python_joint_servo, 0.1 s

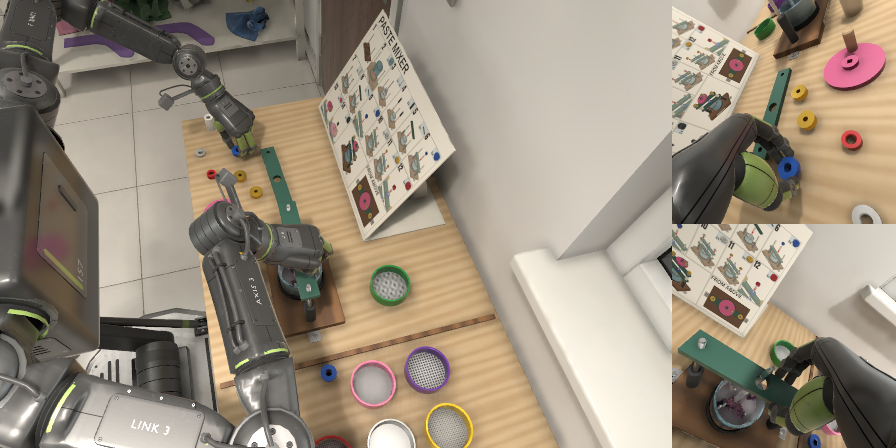R joints 82 30 -86 127 45 -94 95, 423 -36 156, 4 7 -100, 100 0 4, 29, tips 15 25 124, 23 70 125, 6 70 125, -10 43 56, -22 42 51. L joints 57 92 -87 113 109 -32 -48, 349 363 24, 0 0 -100, -64 77 0, 22, tips 14 -28 124, 23 -65 125, 6 -65 125, -10 -43 56, -22 -42 50. Torso joints 386. Base. Camera 366 -435 916, 15 51 -85, 97 -26 2
right.servo_j([1.433, 0.520, -1.504, 2.213, 0.781, -1.640, 1.663])
right.gripper.move(0.029)
right.move_thumb(0.015, 0.025, 0.124)
right.move_index(0.023, 0.070, 0.125)
right.move_middle(0.006, 0.070, 0.125)
right.move_ring(-0.010, 0.043, 0.056)
right.move_little(-0.022, 0.042, 0.051)
left.servo_j([0.988, 1.603, -1.511, 1.966, 1.905, -0.550, -0.845])
left.gripper.move(0.022)
left.move_thumb(0.014, -0.028, 0.124)
left.move_index(0.023, -0.065, 0.125)
left.move_middle(0.006, -0.065, 0.125)
left.move_ring(-0.010, -0.043, 0.056)
left.move_little(-0.022, -0.042, 0.050)
torso.move(0.386)
base.move(0.000, 0.000, 0.000)

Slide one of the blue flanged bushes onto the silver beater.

right.servo_j([1.431, 0.508, -1.505, 2.204, 0.778, -1.640, 1.665])
right.gripper.move(0.014)
right.move_thumb(0.015, 0.039, 0.121)
right.move_index(0.023, 0.064, 0.124)
right.move_middle(0.006, 0.065, 0.124)
left.servo_j([0.987, 1.603, -1.512, 1.966, 1.906, -0.550, -0.846])
left.gripper.move(0.008)
left.move_thumb(0.015, -0.040, 0.121)
left.move_index(0.022, -0.058, 0.123)
left.move_middle(0.006, -0.060, 0.122)
left.move_ring(-0.011, -0.042, 0.056)
left.move_little(-0.021, -0.042, 0.050)
